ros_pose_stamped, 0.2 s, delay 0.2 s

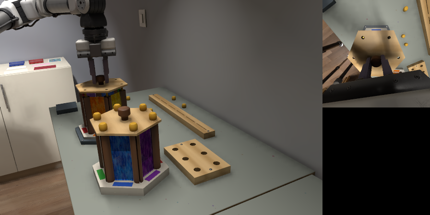R 599 51 178, -1 0 -100, 99 -16 -1, 26. Base. Camera 551 -798 388, 25 90 -35, 96 -29 -5
pose: {position: {x: 0.5993, y: 0.0512, z: 0.1778}, orientation: {x: -0.760, y: -0.649, z: 0.003, w: 0.003}}
gripper: {position: 0.0263}
base: {forward: 0.0000, left: 0.0000, turn_left: 0.000}

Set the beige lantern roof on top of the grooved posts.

pose: {position: {x: 0.5991, y: 0.0511, z: 0.1692}, orientation: {x: -0.760, y: -0.650, z: 0.004, w: 0.003}}
gripper: {position: 0.0136}
base: {forward: -0.0001, left: -0.0001, turn_left: 0.000}
